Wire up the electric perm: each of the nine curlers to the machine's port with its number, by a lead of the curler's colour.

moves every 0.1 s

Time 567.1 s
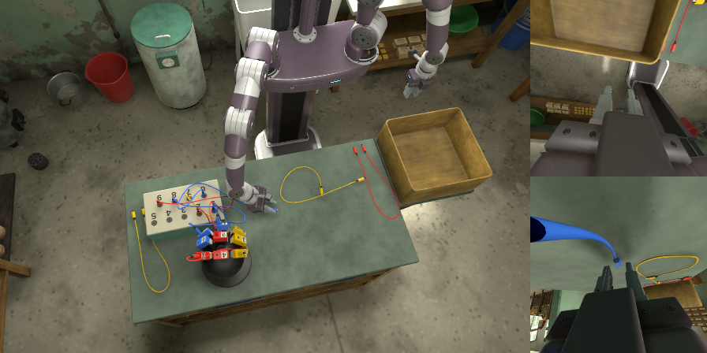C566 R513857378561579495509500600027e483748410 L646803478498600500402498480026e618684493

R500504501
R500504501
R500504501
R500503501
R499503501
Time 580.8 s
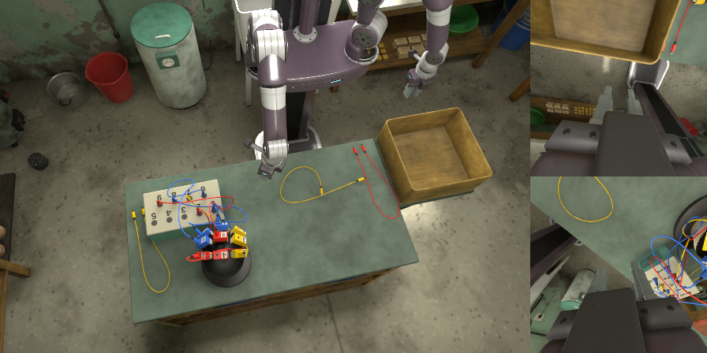C566 R507797390486598513469508405044e506692433 L646803478498600500402498480026e618684493

R532516511499472513500
R532517510498471512500
R532518510497471512500
R531519510496471511500
R531521510496471510500
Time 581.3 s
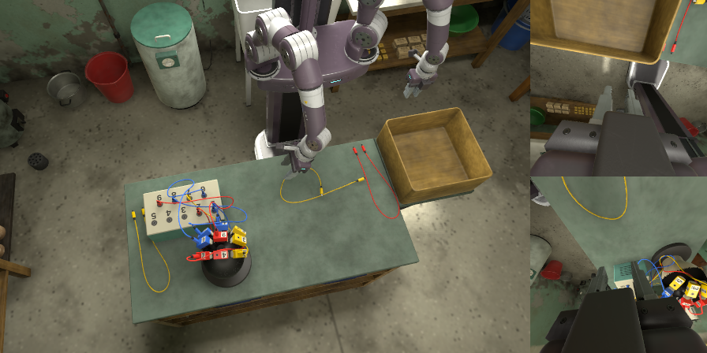C566 R525808396461592493522502402044e526697435 L646803478498600500402498480026e618684493

R531522510495471509500
R531522509494470509500
R530523508494470508500
R529524508494470506500
R529525508493469505500
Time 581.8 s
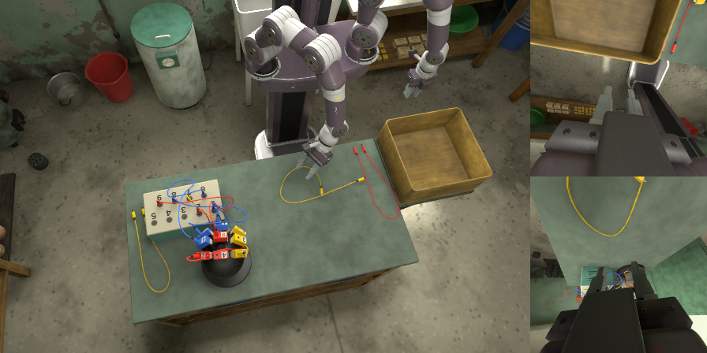C566 R542821401461583460571500429044e543708443 L646803478498600500402498480026e618684493

R528525508493469504500
R526527507493469503500
R525528506493470502500
R524530506494469502500
R523530505494469501500
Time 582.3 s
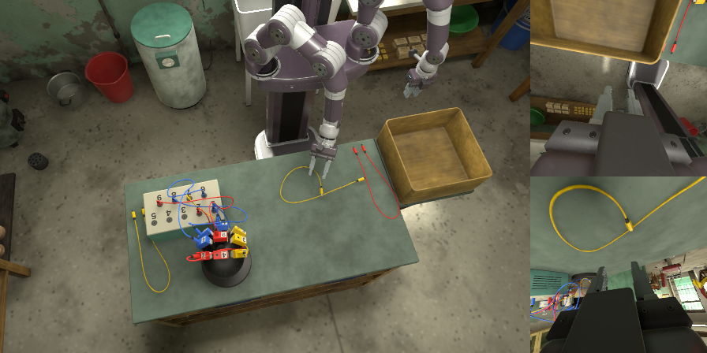C566 R556837405486575435598500479044e550724451 L646803478498600500402498480026e618684493

R519530504495473500500
R515529503497479499500
R509527500498488499500
R504523497499497499500
R501513497
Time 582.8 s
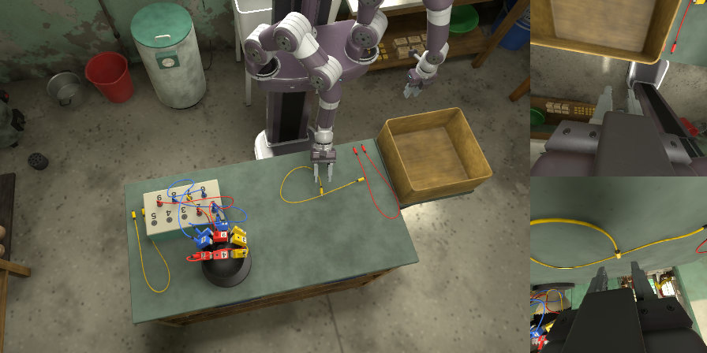C566 R563851405503572431600499504044e551740452 L646803478498600500402498480026e618684493

hold
hold
hold
hold
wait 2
R498499499
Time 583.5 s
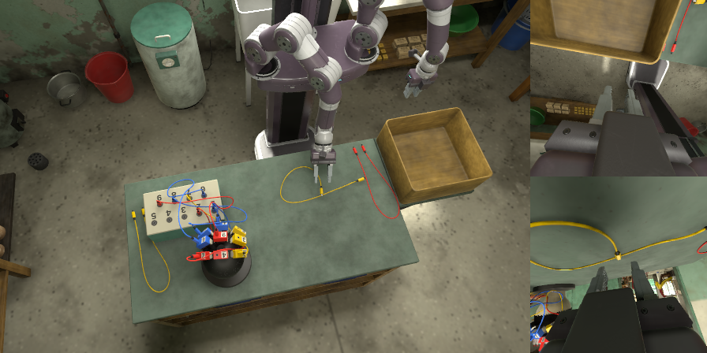C566 R563851405504572431600499504044e551741452 L646803478498600500402498480026e618684493

R497499499
hold
hold
hold
R499500500500500500482
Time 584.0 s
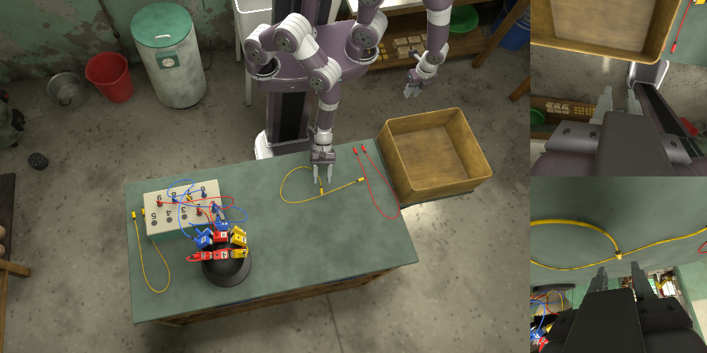C566 R562851405503572431600499504044e550741452 L646803478498600500402498480026e618684493

R499501498
R500502497
R500503496
R499503496
R499503496
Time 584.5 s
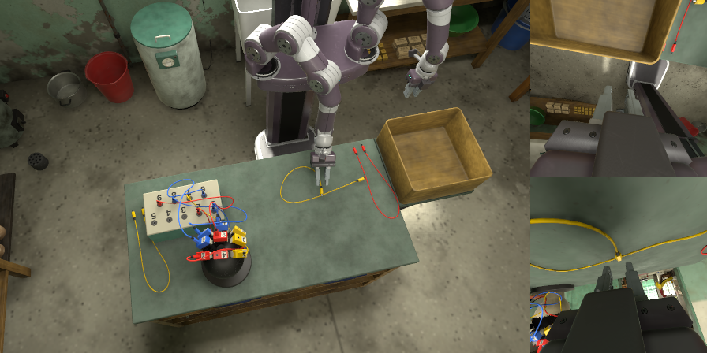C566 R562853403503572431600499504026e550743451 L646803478498600500402498480026e618684493

R499503496499500500500
R499503497
R500503497
R500503496
R499503496
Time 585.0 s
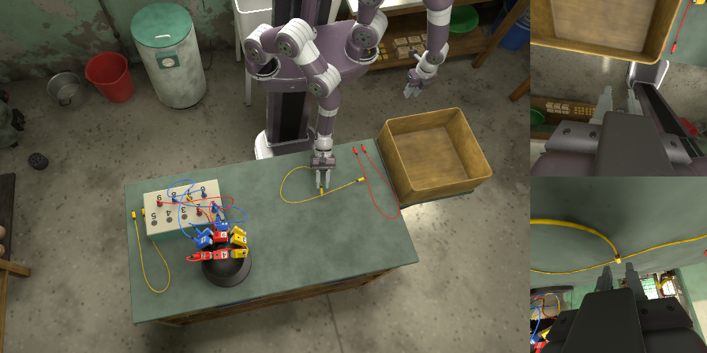C566 R563855400503571430600499504026e550745449 L646803478498600500402498480026e618684493

R499503496499500501500
R500503496
R500503497
R499503498
R499504500
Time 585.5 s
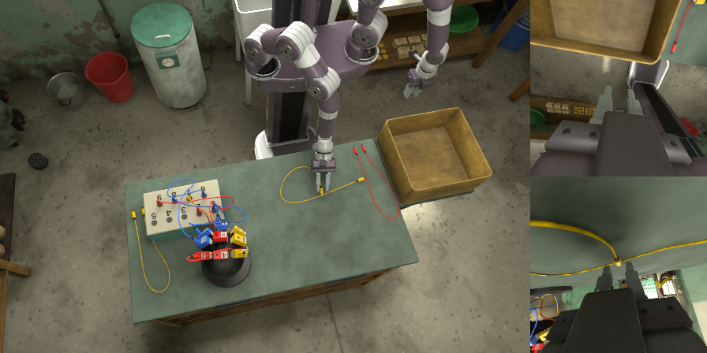C566 R563857398502571429600500504026e550748448 L646803478498600500402498480026e618684493

R499504501
R499503501
R499503500
R499504500
R499504501
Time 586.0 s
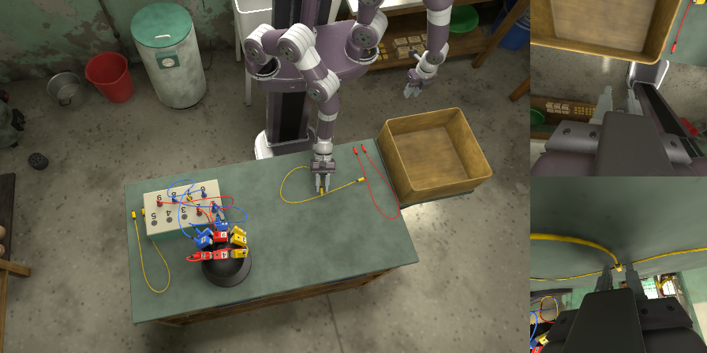C566 R563860399502571429600500504026e550750448 L646803478498600500402498480026e618684493

R499504501
R499504500
R499499501
hold
hold
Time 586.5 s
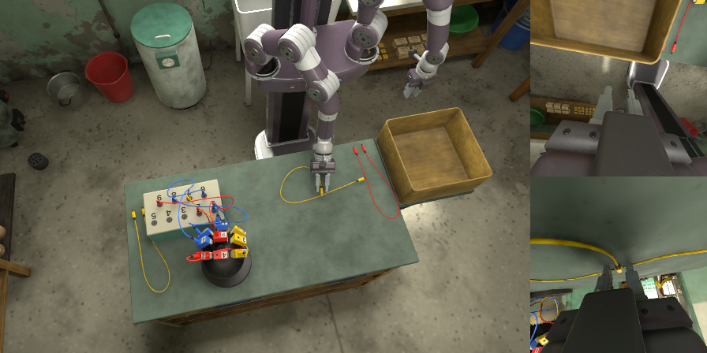C566 R563860399502571429600500504026e550751448 L646803478498600500402498480026e618684493

hold
hold
hold
R499499500500500500474
R499499500500501500500
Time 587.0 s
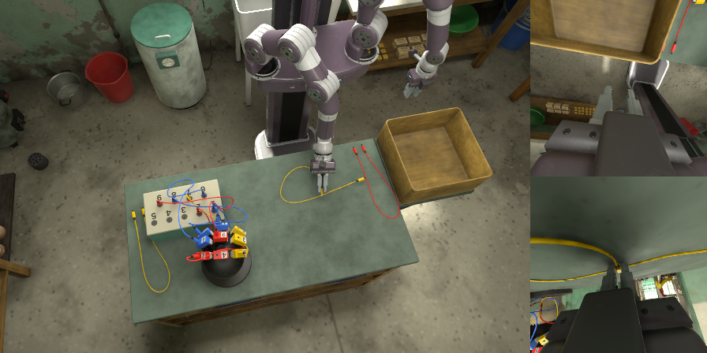C566 R563860399502571429600500503012e550751448 L646803478498600500402498480026e618684493

hold
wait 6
R499500501
hold
hold
R498489501
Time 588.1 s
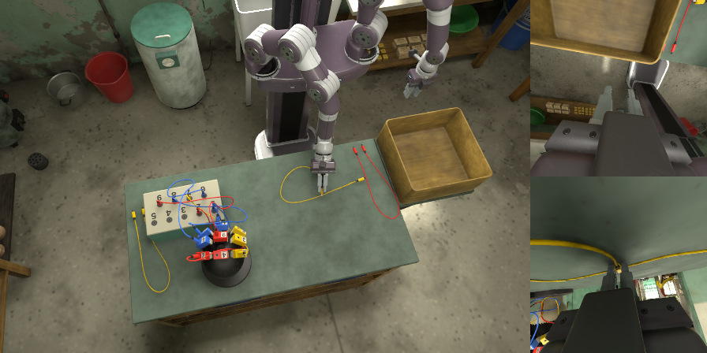C566 R563860399502571429600500503011e551751448 L646803478498600500402498480026e618684493

R496477502
R491468499499506501500
R486463494498514503500
R480459488498521505500
R475456484499527506500
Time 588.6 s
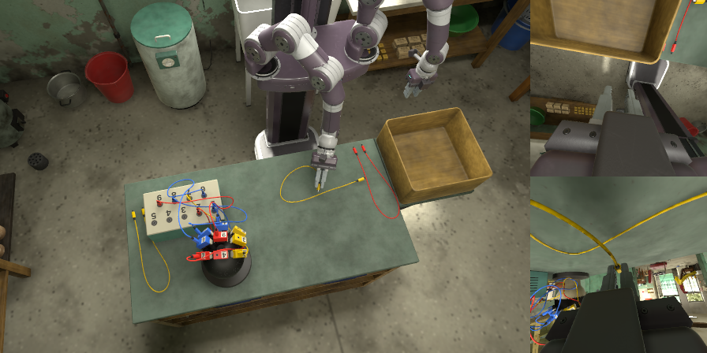C566 R556842395483569430598504481011e551736448 L646803478498600500402498480026e618684493

R469456480502530505500
R466458477505531503500
R463461475508531500500
R462461473509531497500
R461462472510530493500
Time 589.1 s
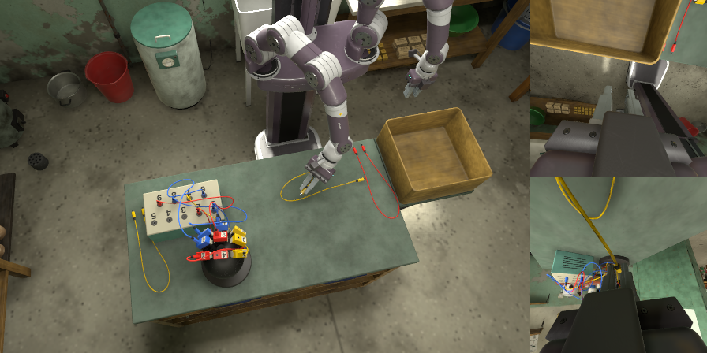C566 R539820382451576458574510433011e545718436 L646803478498600500402498480026e618684493

R460463471510528489500
R460465470509525485500
R460468470507523482500
R459470469504521479500
R458471468501518477500
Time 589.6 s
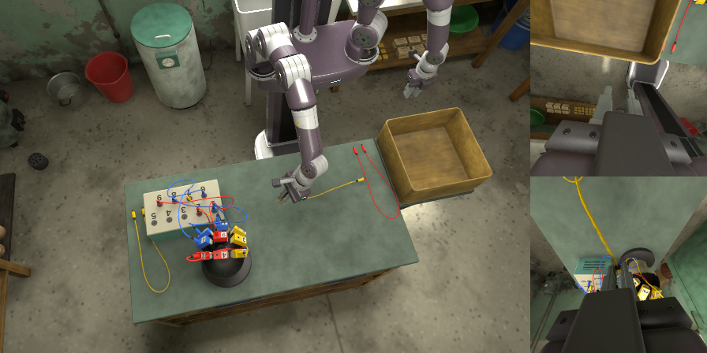C566 R518803364468594489541503409011e522706424 L646803478498600500402498480026e618684493

R458474468497516475500
R458477468493514474500
R460482468488512475500
R462488469484510476500
R467495473484507481500
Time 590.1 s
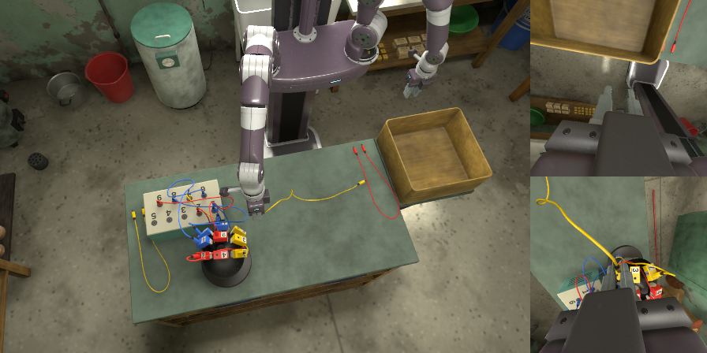C566 R496794346510596474514473405011e497703422 L646803478498600500402498480026e618684493

R472502478486505487500
R479510483491503493500
R485515488
R493510495
R499504500
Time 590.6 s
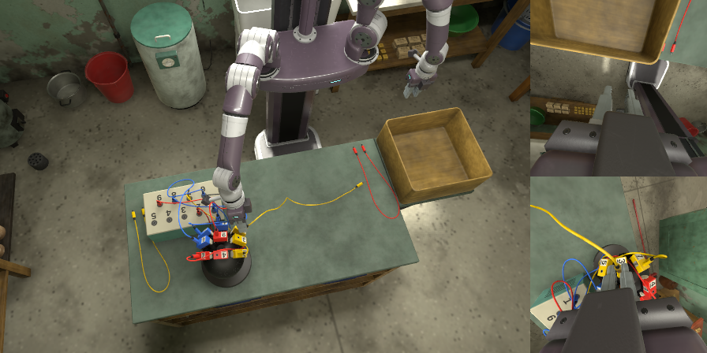C566 R487798339517592464507462408011e488709419 L646803478498600500402498480026e618684493

hold
R501499502
hold
hold
hold
